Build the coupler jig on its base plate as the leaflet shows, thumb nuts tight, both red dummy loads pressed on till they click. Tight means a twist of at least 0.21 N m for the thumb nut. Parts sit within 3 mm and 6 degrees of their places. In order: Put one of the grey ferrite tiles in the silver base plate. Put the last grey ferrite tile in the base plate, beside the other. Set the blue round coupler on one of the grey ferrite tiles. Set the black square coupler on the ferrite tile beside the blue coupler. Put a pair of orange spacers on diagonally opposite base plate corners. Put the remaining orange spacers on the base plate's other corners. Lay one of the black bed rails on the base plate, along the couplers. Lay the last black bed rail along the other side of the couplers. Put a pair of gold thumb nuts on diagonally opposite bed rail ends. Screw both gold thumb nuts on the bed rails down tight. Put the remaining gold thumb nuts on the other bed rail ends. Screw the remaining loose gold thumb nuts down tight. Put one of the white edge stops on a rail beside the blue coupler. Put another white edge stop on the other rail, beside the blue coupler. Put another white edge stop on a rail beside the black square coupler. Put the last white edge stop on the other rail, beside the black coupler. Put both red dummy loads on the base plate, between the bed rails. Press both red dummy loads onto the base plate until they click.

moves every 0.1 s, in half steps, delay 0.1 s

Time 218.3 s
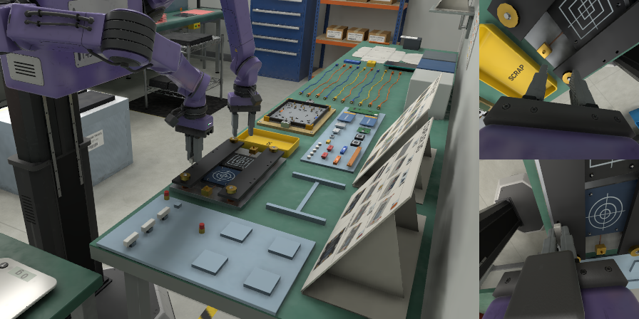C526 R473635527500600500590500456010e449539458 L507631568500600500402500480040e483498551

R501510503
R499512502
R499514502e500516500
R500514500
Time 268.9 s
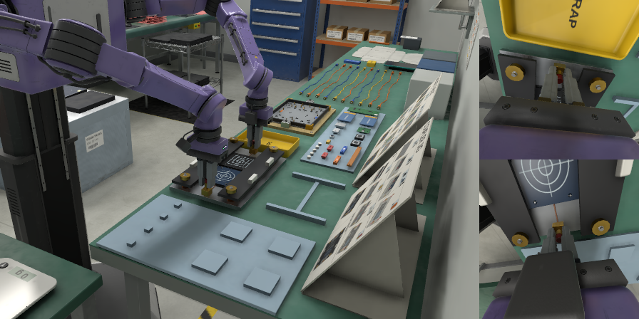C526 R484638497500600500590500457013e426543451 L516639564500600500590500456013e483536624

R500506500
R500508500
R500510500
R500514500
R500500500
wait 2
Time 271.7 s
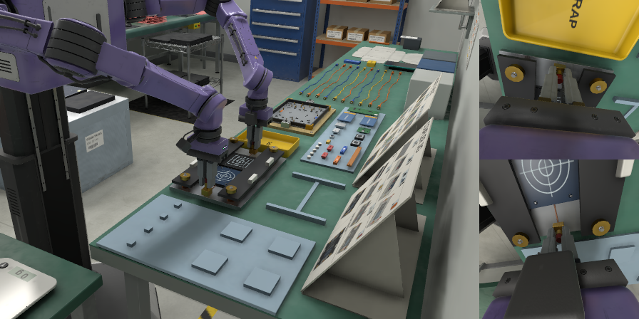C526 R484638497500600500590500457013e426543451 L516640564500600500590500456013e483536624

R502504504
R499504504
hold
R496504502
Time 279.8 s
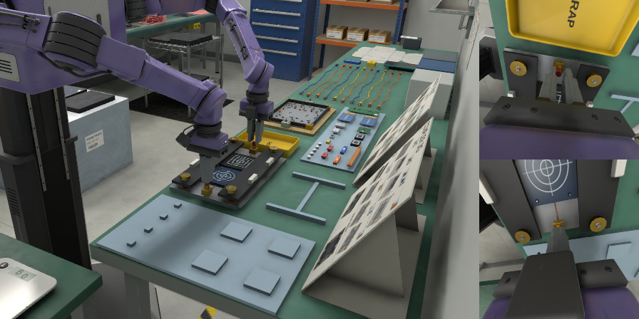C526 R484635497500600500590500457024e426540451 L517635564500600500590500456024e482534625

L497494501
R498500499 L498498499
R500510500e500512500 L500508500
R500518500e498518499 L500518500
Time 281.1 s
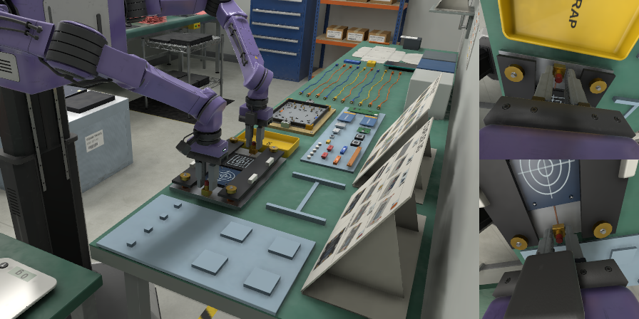C526 R484640497500600500590500457023e426544451 L517640564500600500590500456024e483536624

hold
hold
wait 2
R500496500 L500496500
L500494500
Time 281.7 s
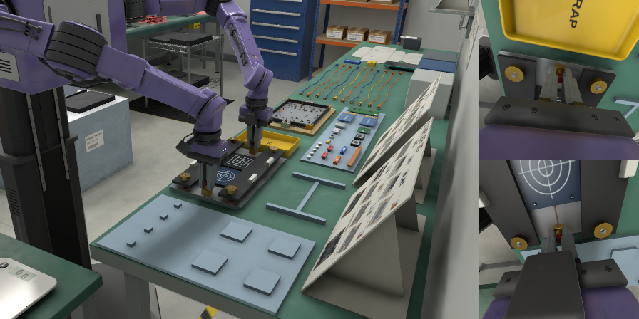C526 R484640497500600500590500457012e426544451 L516640564500600500590500456013e483536624

R500494500
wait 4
R497498501 L497498501
hold
hold
hold
R497498501500500500515 L497498501500500500515
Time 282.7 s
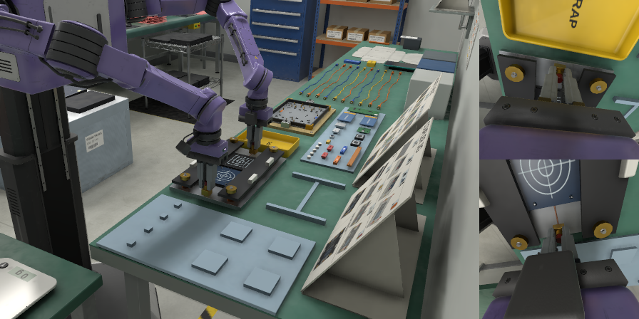C526 R484640497500600500590500457012e426544451 L516640564500600500590500456013e483536624

hold
R498500499
L500500500
R501498498 L503498499
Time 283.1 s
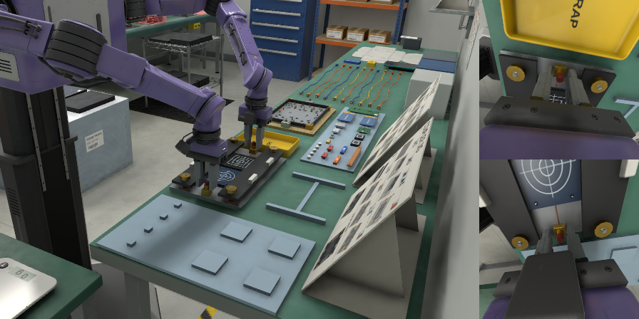C526 R483640497500600500590500457027e426544451 L516640564500600500590500456028e483536624

R501488498 L503488499
R501472498 L503474499
R499454497 L502454504
R496436492500500500519 L503436509500500500519
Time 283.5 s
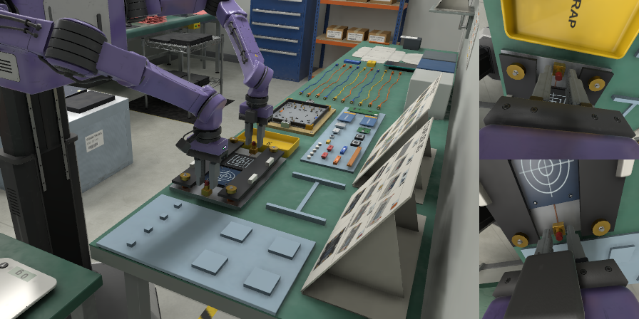C526 R484638497500600500590500457027e426543451 L517638564500600500590500456028e482535624

R490422479e482448466 L510420521
R482412463e474444453 L515412535
R473408447e463442441 L524410550
R468412437e455440438 L528412561
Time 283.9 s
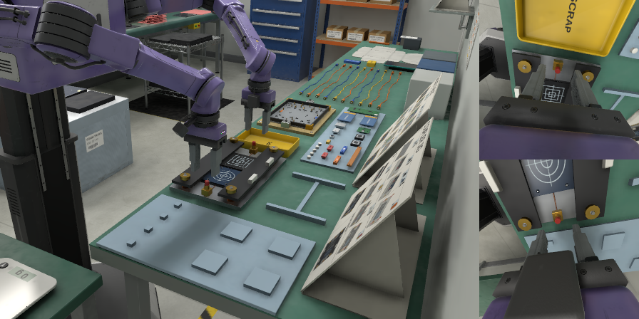C526 R482624492501600500590499457046e423533444 L519624569500600499590499456047e477532632

R469418435e453446441 L529420564
R472432442e456456450 L528434558
R479450456e466468465 L520452545
R484468470e477480477 L516468530
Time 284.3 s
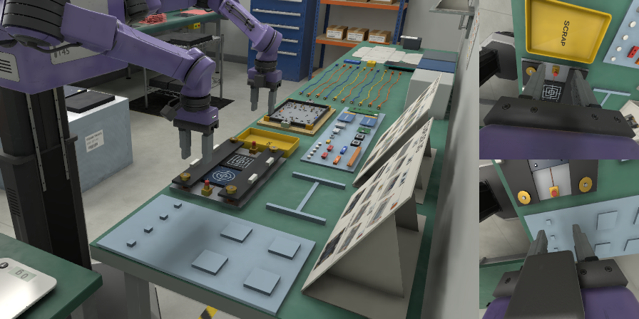C526 R477612483501600500590499457046e415525436 L523612578500600499590499456047e471533639

R493482483
hold
L501498503
hold
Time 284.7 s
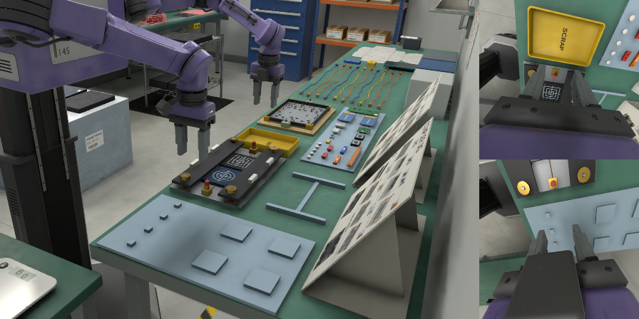C526 R476610481501600500590500457046e414524434 L524610580500600499590500456047e470533640

hold
hold
hold
hold
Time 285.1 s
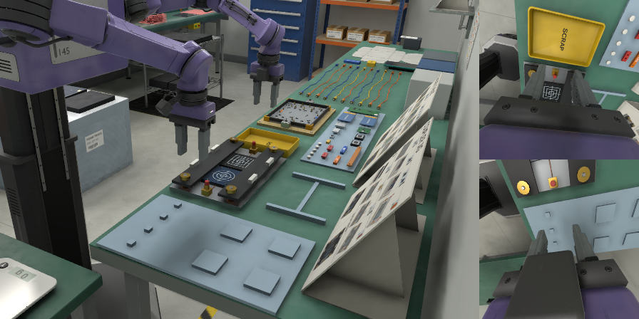C526 R476610481500600500590500457046e414524434 L524610580500600500590500456047e470533640

hold
hold
hold
hold
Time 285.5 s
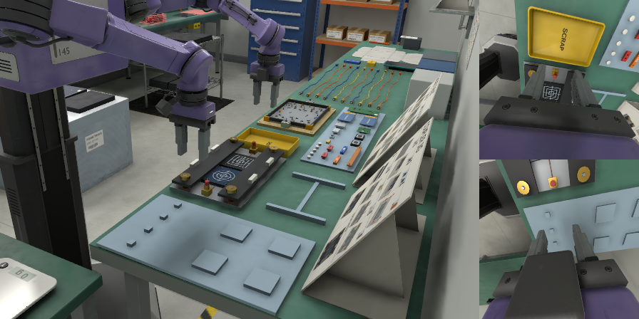C526 R476610481500600500590500457046e414524434 L524610580500600500590500456047e470533640

done
